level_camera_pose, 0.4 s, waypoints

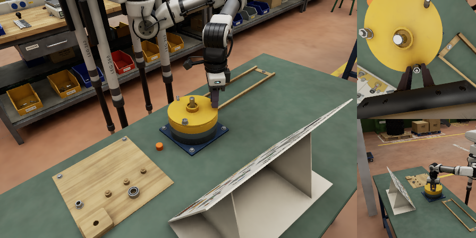R 83 480 674, -1 100 0, -1 0 100, 24. Base. Camera 591, -5 63 78, 100 8 0
R521620418499600500499500600024 B500500500

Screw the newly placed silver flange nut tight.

R521620418500600500457500590009
